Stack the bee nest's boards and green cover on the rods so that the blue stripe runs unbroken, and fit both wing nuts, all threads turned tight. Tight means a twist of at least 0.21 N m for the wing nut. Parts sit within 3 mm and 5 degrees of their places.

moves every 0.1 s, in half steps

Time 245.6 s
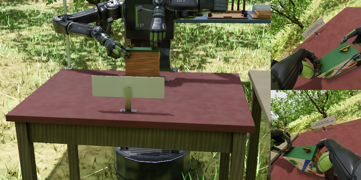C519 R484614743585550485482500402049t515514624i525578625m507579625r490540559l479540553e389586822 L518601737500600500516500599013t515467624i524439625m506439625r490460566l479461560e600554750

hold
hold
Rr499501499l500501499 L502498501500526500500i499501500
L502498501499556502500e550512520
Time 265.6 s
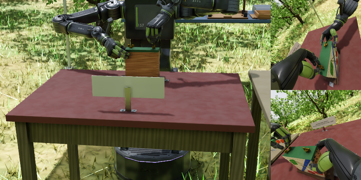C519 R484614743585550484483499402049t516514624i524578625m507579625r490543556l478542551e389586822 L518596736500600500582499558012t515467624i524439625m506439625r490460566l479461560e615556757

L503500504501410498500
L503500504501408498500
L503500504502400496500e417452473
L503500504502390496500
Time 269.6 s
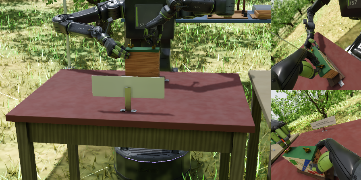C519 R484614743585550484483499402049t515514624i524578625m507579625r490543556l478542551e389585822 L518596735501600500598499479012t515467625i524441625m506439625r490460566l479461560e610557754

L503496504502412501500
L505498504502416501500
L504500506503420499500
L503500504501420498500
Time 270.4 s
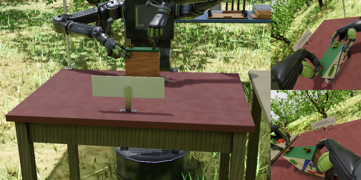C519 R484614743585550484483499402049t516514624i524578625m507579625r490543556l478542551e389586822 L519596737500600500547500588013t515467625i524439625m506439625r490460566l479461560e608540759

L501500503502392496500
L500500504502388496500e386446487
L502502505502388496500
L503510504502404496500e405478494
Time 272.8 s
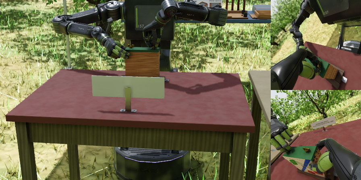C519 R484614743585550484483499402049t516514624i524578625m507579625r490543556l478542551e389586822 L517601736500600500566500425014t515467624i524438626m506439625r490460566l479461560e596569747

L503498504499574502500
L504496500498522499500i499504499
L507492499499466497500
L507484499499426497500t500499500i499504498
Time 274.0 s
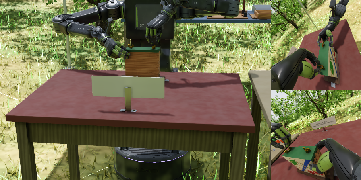C519 R484614743585550484483499402049t516514624i524578625m507579625r490543556l478542551e389586822 L518596736501600500589499545013t515467624i523440625m506439625r490460566l479461560e615559757

Rt505536490i496482496m500480494 L502500505501410498500e476446495
L502500505501410498500
L503500504501406498500
L503500504501396498500e415454474
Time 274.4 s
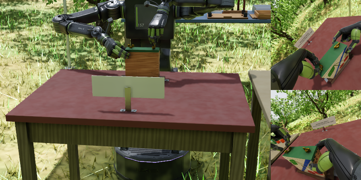C519 R484614743585550484483499402049t516514624i523578625m507579625r490543556l478542551e389585822 L518596737500600500540500592013t515467624i523440625m506439625r490460566l479461560e607549754

L503500504502390496500
L502500505502388496500e391440487
L499504506502394496500e391416509
L500516504502412496500e408432515
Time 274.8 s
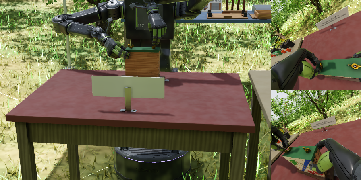C519 R484614743585550484483499401049t516514624i523578625m507579625r490543556l478542551e389586822 L518597737500600500454500589013t515467624i523440625m506439625r490460566l479461560e580532753

L503522504501446498500e446484501
L504518500500506500500
L505514498501556503500
L504506500500588504500
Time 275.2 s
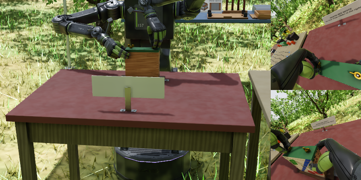C519 R484614743585550484483499401049t516514624i523578625m507579625r490543556l478542551e389586821 L518601737500600500458500591013t515467624i523440625m506439625r490460566l479461560e583534753

L503500499498606504500e600522513
L503498499498612504500
L501496498498610504500e603540526
L500496500498600504500t499499500
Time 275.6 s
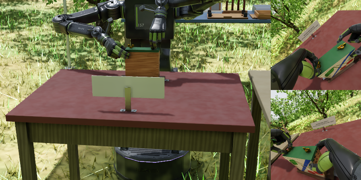C519 R484614743585550484483499402049t516514624i523578625m507579625r490543556l478542551e389585822 L518601736500600500537500593014t516468624i523438626m506439625r490460566l479461560e605541756

L500496500498594504500
L499496497498588504500
L499494497498582504500i501502499
L501494498498580504500
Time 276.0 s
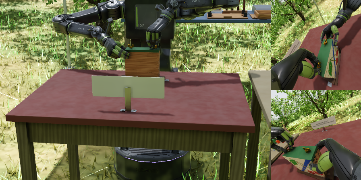C519 R484614743585550484483499402049t516514624i523578625m507579625r490543556l478542551e389585822 L518601736501600500587499549015t515468625i524438626m506439625r490460566l479461560e615550759

L501496498498582504500i500503499
L501496498498582504500
L500496500497588501500
L500496500497598501500t498498499
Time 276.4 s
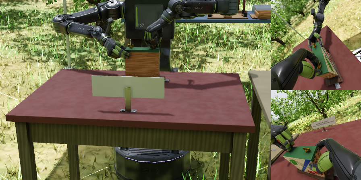C519 R484614743585550484483499402049t516514624i523578625m507579625r490543556l478542551e389585822 L518601736501600500599499489015t516468625i524438626m506439625r490460566l479461560e612559755

L500498500498606504500t498497499i500504499e433528460
L501498503498610504500
L501498503496606503500t497498499i499505499
L503500504497590501500t498498499e418500476
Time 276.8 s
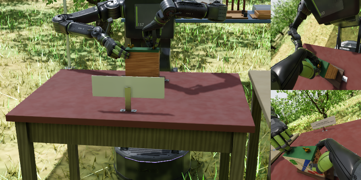C519 R484614743585550484483499402049t516514624i523578625m507579625r490543556l478542551e389585822 L517601736500600500561500421014t515467624i524438626m506439625r490460566l479461560e595564747

L503498504497566501500t498498499
L504498502500534500500i499505498
L504498500
Li499505498
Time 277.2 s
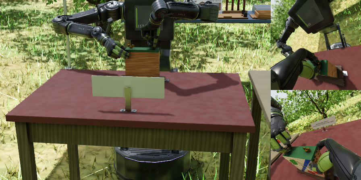C519 R484614743585550484483499402049t516514624i523578625m508579625r490543556l478542551e389586821 L517601736500600501534501406013t514467624i524438625m506439625r490460566l479461560e587564745

Rt503536490i498482497 Lt499498500
L504498500498492499500i500506498
L504492500498466499500
L505488498501438498500t500498500
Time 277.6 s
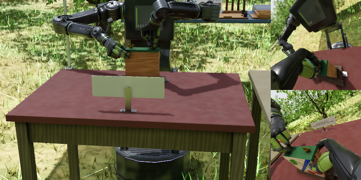C519 R484614743585550484483499402049t516514624i524578625m508579625r490543556l478542551e389586822 L517601736500600500545500411012t514466624i524439625m506439625r490460566l479461560e590563746

L507482499501410498500t500499500i499505499e576482526
L507478499501394498500t501501500e589474537
L506480501502388501500t501502500i500498501e585468544
L504486502502392501500i501496501e571456546
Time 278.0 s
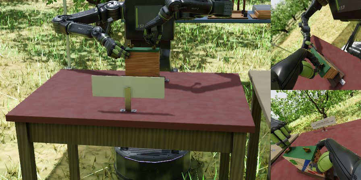C519 R484614743585550484482499402049t515514624i524578625m508579625r490543556l478542551e389586822 L518597735501600500594499465010t514466624i523444624m506439625r490460566l479461560e608558753

L503492504502402501500i501496501e550448542
L503496504502410501500
L503500504503416499500
L504498506503418499500
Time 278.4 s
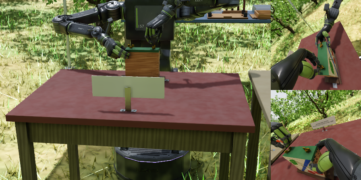C519 R484614743585550484482499402049t515514624i524578625m508579625r490543556l478542551e389586822 L518596736501600500594499533013t515467624i524440625m506439625r490460566l479461560e615548761

L504498506501418498500
L503500504501416498500
L503502504501412498500e455476483
L503502504501406498500e438484472
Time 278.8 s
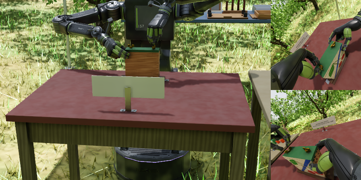C519 R484614743585550484482499402049t515514624i524578625m508579625r490543556l478542551e389586822 L518596737500600500556500583013t515467624i524440625m506439625r490460566l479461560e610539761

L503500504504396497500
L503498504502388496500
L502498505502384496500e380446490
L502502505502388496500
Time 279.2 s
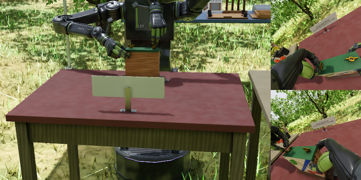C519 R484614743585550484483499402049t515514624i524578625m508579625r490543556l478542551e389586822 L518596737500600500478500598013t515467624i524440625m506439625r490460566l479461560e589530757

L500514504502406496500e405484494
L502526505501436498500
L504522502500488500500e486518489
L504512500500540500500e529522490
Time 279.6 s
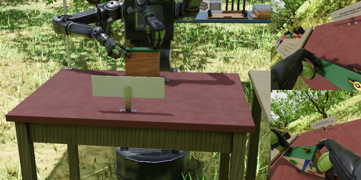C519 R484614743585549484483499402049t516514624i524578625m508579625r490543556l478542551e389586821 L518600738500600499438500579013t515467624i524440625m506439625r490460566l479461560e576530755

L505506498501576503500e563516499
L503500499501592503500
L503498499498600504500
Rt505536490m498480494 L501498498498600504500e601534516
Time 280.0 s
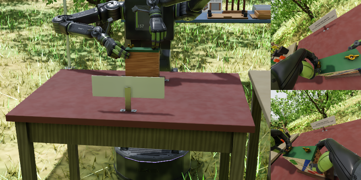C519 R484614743585550484482499402049t515514624i524578625m508579625r490543556l478542551e389586822 L518601737500600500498500600014t516468624i524438625m506439625r490460566l479461560e594535755

L501498498498600504500i499501500
L500496500498600504500t499499500
L500496500498592504500e566538519
L498496499498586504500t498498500i500503499
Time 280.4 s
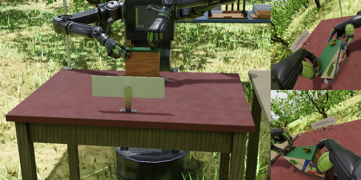C519 R484614743585550484483499402049t515514624i524578625m506579625r490543556l478542551e389586822 L518601736501600500565499576015t516468625i523437626m506439625r490460566l479461560e612544760

L498494499498582504500i501503499
L499494497498580504500i501503499
L501494498498578504500t498497499i501503499e504554487
L500494500496570503500t497496499
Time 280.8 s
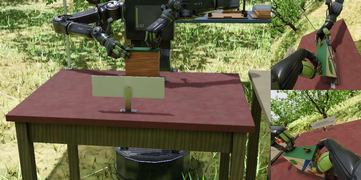C519 R484614743585550484483499402049t516514624i524578625m506579625r490543556l478542551e389586822 L518601736500600500597500525016t516469625i524438626m506439625r490460566l479461560e616553759

L502496501497554501500i500504499
L502496501499530502500
Lt496495498i500505499
hold
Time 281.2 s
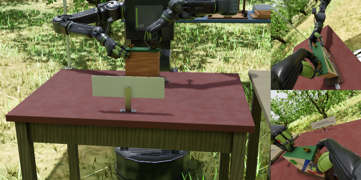C519 R484614743585550484483499402049t516514624i524578625m506579625r490543556l478542551e389586822 L518601736500600500600500500015t517469625i524438626m506439625r490460566l479461560e614558757

Lt495495498
Lt495495498i499505498
Lt495494498i499506498
hold
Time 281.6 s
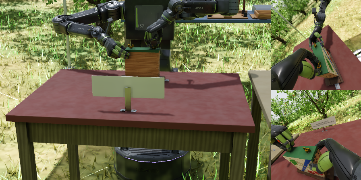C519 R484614743585550484483499402049t516514624i524578625m506579625r490543556l478542551e389586822 L518601736500600500600500500015t516468624i524438626m506439625r490460566l479461560e614558757

hold
L504494502500514500500t495494498
L504494502500530500500i499506498
L502496501500538500500i499507498
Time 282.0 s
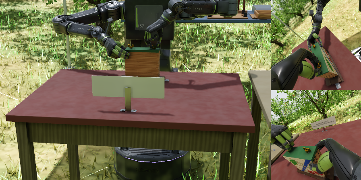C519 R484614743585550484483499402049t516514624i524578625m506579625r490543556l478542551e389586822 L518601736500600500599500490014t515468624i524438626m506439625r490460566l479461560e613559756

L504496500499540502500
L504496500499528502500t496494499
L504496502500512500500i499508498
hold
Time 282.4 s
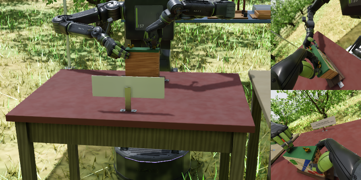C519 R484614743585550484483499402049t516514624i524578625m506579625r490543556l478542551e389586822 L518601736500600500595500470014t515467625i524437626m506439625r490460566l479461560e610562753

Rt504537490i498483497 Li499509497
L504496500
L504496502499514502500i499510497
L501496503499532502500t497495498e477500489
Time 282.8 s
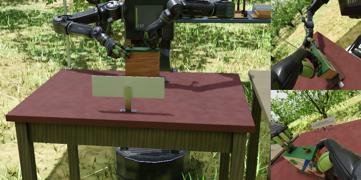C519 R484614743585550484483499402049t516514624i524578625m506579625r490543556l478542551e389586822 L518601736500600500594500467013t514466625i524438626m506439625r490460566l479461560e609562753

L502496501500542500500t497496498
L504496500498544499500
L504496500499532502500i498510496
L506496501500514500500t498495498
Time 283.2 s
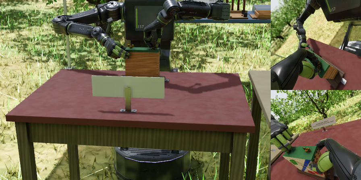C519 R484614743585549484483499402049t516514624i524578625m506579625r490543556l478542551e389586821 L517601736500600500581500441014t514467624i524438626m506439625r490460566l479461560e603563750

L506496501500504500500t498495498
Li499511496
hold
L504496502500514500500t498496499
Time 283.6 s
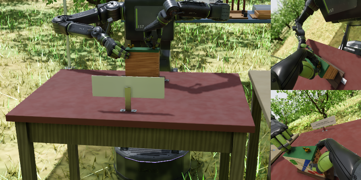C519 R484614743585550484483499402049t515514624i524578625m506579625r490543556l478542551e389586821 L517601736500600500579500439013t515467624i524438626m506439625r490460566l479461560e603564750

L504496502500532500500
L504496502498544499500i499512496
L504496502498546499500e458494486
L504496500500534500500
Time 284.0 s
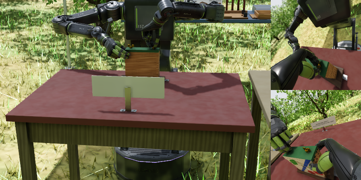C519 R484614743585550484483499402049t516514624i524578625m506579625r490543556l478542551e389586822 L517601736500600500557500418014t515468624i524438625m506439625r490460566l479461560e595564747

hold
L508496502500504500500i498512496
hold
Lt497494499
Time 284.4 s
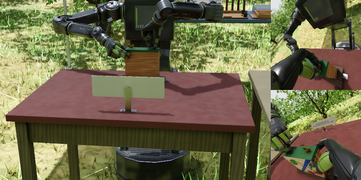C519 R484614743585550484483499402049t516514624i524578625m506579625r490543556l478542551e389586821 L517601736500600500554500416014t515468624i524439625m506439625r490460566l479461560e594564747

L507496499500506500500i499512496
L504498500500522500500
L504498502498536499500
L506498501498542499500i498513496
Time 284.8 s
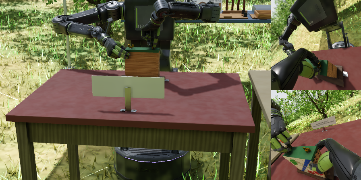C519 R484614743585550484483499402049t516514624i524578625m506579625r490543556l478542551e389586821 L516601736499600500538500407014t515468625i524439625m506439625r490460566l479461560e590564746

L506498501500538500500
L507498499500522500500t498494498
hold
hold
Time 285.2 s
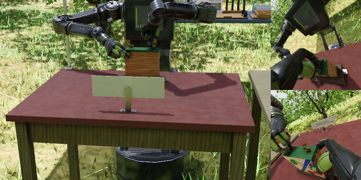C519 R484614743585550484483499402049t516514624i524578625m506579625r490543556l478542551e389586821 L516601736499600500525501403013t515468625i524439626m506439625r490460566l479461560e585565745

L507498499499500497500i498512495
Rt503536490 L507498499499498497500
L507494499499478497500t499494498e518490504
L507490499501452498500
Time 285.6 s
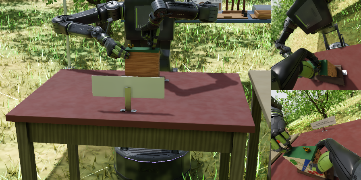C519 R484614743585550484483499402049t516514624i524578625m506579625r490543556l478542551e389586821 L517601736500600500536500407011t514466624i523441625m506439625r490460566l479461560e587564745

L507482499501426498500
L507478499501406498500e583484527
L507482499501396498500t501502500i500505498e587474536
L506484501501396498500t501504501i501493503e581474539
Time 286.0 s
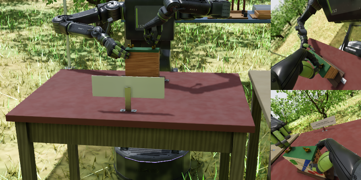C519 R484614743585550484483499402049t515514624i524578625m506579625r490543556l478542551e389586822 L518597736501600499588499452004t514463623i522450621m506439625r490460566l479461560e603561750

L505490503503398499500t501505501i501490504e569470540
L504496502502400501500t501503501i501491503e556460541
L505500504502408501500e542452538
L505498504502414501500
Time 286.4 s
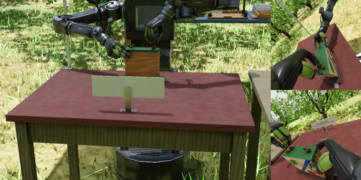C519 R484614743585550484483499402049t515514624i524578625m506579625r490543556l478542551e389586822 L518596736500600500597500523013t515467624i524440625m506439625r490460566l479461560e615552759

L505498504503416499500
L505500504503416499500i500499500
L503500504501418498500e469446505
L503500504502416496500e453436501
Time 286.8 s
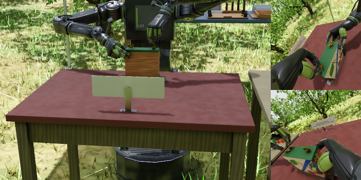C519 R485614743585550484483499402049t515514624i524578625m506579625r490543556l478542551e389586822 L519596736500600500565500576013t515467624i524439625m506439625r490460566l479461560e613541762

L503500504502412496500
L503500504501406498500e420444490
L503500504501400498500
L501500503503398499500
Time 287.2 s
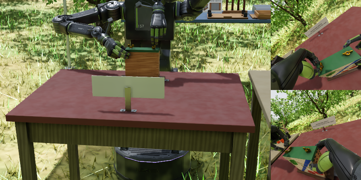C519 R484614743585550484483499402049t515514624i524578625m506579625r490543556l478542551e389586822 L519596737500600500499500600013t515467624i524439625m506439625r490460566l479461560e597529760

L500500504504396497500e393466492
L500506504502404496500
L500518504501422498500
L503524504
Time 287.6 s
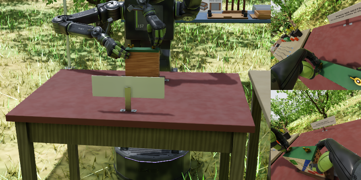C519 R484614743585549484483499402049t515514624i524578625m506579625r490543556l478542551e389586821 L518599738500600500440500580013t515467624i524439625m506439625r490460566l479461560e577525758

L504520502500516500500
L504512500500558500500
L505504498501584503500
L504498500500588504500
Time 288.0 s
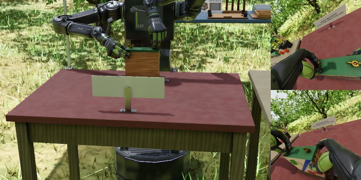C519 R485614743585550484483499402049t515514624i524578625m506579625r490543556l478542551e389586821 L519601737500600501482499598015t517468624i524438625m506439625r490460566l479461560e585528757

L504496502498574504500
L502498501497550501500t497498500i500502500
Lt494498500
L501498503500506500500t492497499i501504499
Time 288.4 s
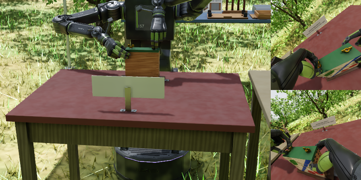C519 R485614743585550484483499402049t515514624i524578625m506579625r490543556l478542551e389586822 L519601737501600500511500599016t520469625i523436626m506439625r490460566l479461560e597532758

L501498503t492497499i501505499
Lt491497499
Lt490497499i501506499
Lt490496499i500506499
